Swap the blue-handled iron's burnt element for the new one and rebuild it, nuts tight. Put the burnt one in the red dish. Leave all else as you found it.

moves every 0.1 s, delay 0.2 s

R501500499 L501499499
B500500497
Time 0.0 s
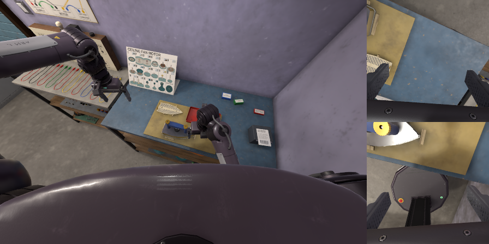C562 R521652312500600500600500503110e552622230 L413629353500600500400500497110e390534288 E498561

B500500488
B501500476
B501500464
B502499454
B502499445
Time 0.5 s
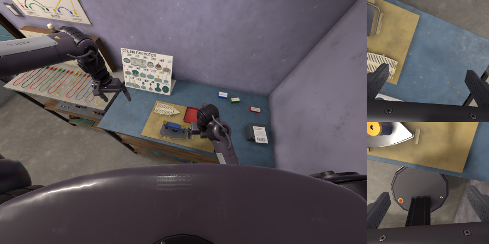C561 R522652312500600500600500503110e553622231 L413629354500600500400500497110e390534288 E498561

B502499437
B502499431
B502499427
B502499424
B503499424
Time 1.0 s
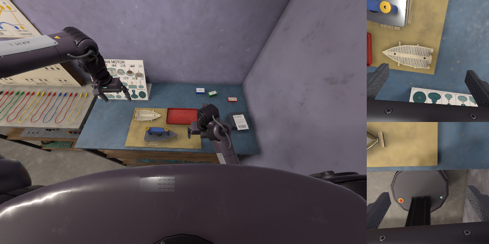C562 R521652312500600500600500503110e552622230 L413629353500600500400500497110e390534287 E498561

B503499426
B502500429
R501499499 B502500433
B502499441
B502499449
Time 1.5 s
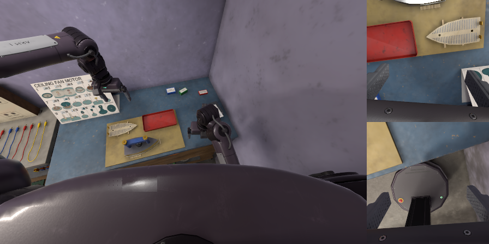C562 R521652312500600500600500503110e552622230 L413629353500600500400500497110e389534287 E498561

B501499459
B501500469
B500500481
L500499498
hold
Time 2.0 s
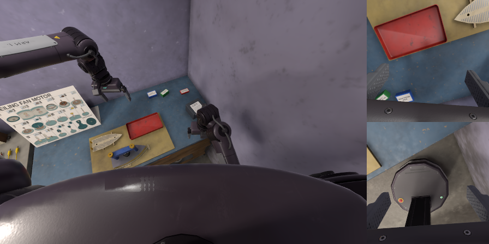C562 R521652312500600500600500503110e551622230 L413629353500600500400500497110e389534287 E498561

hold
hold
hold
hold
E508498
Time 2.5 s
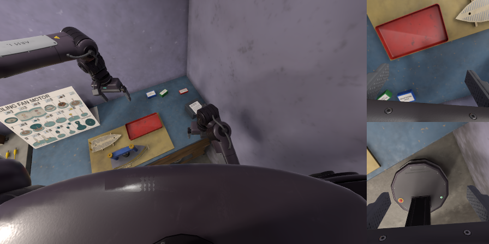C562 R521652312500600500600500503110e552622230 L413629354500600500400500497110e390534288 E498561

E532491
E565483
E595475
E611470
E608471
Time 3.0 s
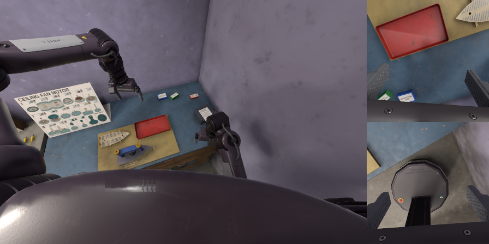C558 R538653304500600500598500481110e550623218 L442630369500600500402500519110e404535310 E511558

E587477
E553486
hold
hold
hold
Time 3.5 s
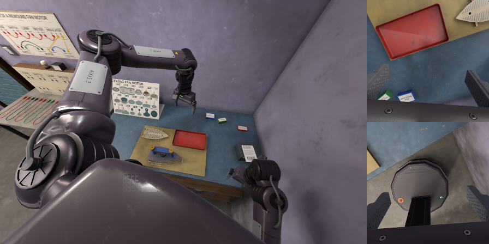C552 R564655279500600500582500442110e539625196 L503632378500600500418500558110e444537340 E535551

hold
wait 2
R505498505504500498500 L494501493500508500460
R510497512508500495500 L487504486500517500460
R513496516510500493500 L479506478501526500460
R514495518511500492500 L473508473501535500500
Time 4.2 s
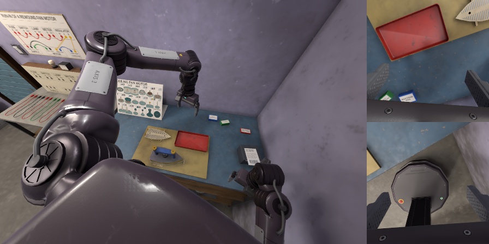C551 R565655281502600504581500441110e540625195 L502632376500600500424500565110e442537340 E536551

R515494519511500492500 L468511468500541500461
R515495519511500492500 L465512465500545501500
R512496516509500494500 L465512464500547500500e462513485
R509497511507500496500 L465512464500548500500e459519481
R505498505504500497500 L464513464500548500500e461522478
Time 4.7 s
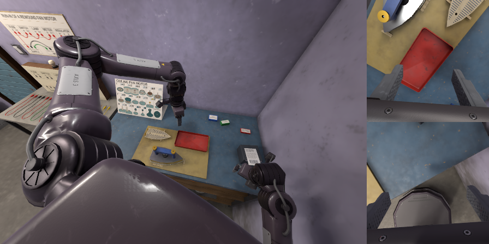C551 R573652292517596523581500441110e553625193 L486638361500600501488499599070e421540333 E536551

L464513464500547501500e462521475
L466517466500545501500e468518475
L470522469500542500500
L478531477500531500500
L486536485500519501500
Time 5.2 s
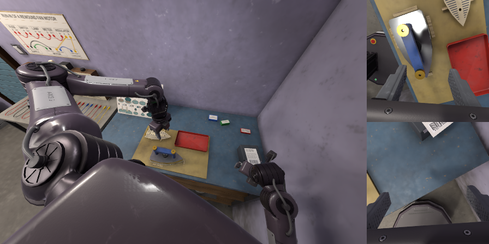C551 R575652294520594527581500441110e556625193 L467647342500600500569500572060e401551319 E536551

L493532493500509501500
L498523497500503500500
L500511498e503503502
Le500502499
hold
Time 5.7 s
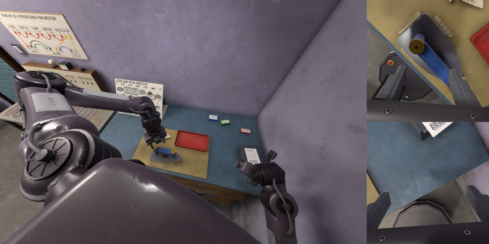C551 R575652294520594527581500441110e556625192 L461663337500600500585500552060e401553319 E536551

hold
hold
hold
R501499499 L501499499
R501499499 L501498498
